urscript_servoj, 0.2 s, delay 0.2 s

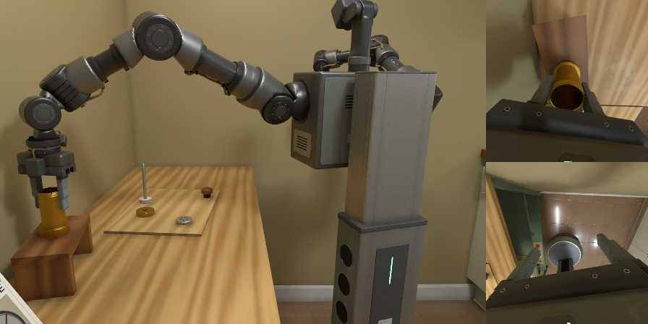R joints 121 13 -123 76 -72 35 150, 607 -182 1081, 0 0 -100, 0 -100 0, 110. L joints 25 123 -104 70 -21 49 40, -34 846 998, 0 0 -100, -44 -90 0, 52. Torso joints 728. Base. Camera -897 639 1283, 93 -28 -23, -28 -96 0
servoj([2.1116, 0.2201, -2.1524, 1.3286, -1.2653, 0.6163, 2.6189]) # right
rq_move(0) # right
servoj([0.4426, 2.1553, -1.8067, 1.2255, -0.3679, 0.8540, 0.7024]) # left
rq_move(135) # left
set_torso([0.728])
set_base([0.000, 0.000, 0.0000])

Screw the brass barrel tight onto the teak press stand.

servoj([2.1128, 0.2183, -2.1514, 1.3291, -1.2664, 0.6169, 2.6206]) # right
servoj([0.3453, 2.1366, -1.8803, 1.2293, -0.1249, 0.8702, 0.2011]) # left
rq_move(159) # left
set_base([0.000, 0.000, -0.0003])
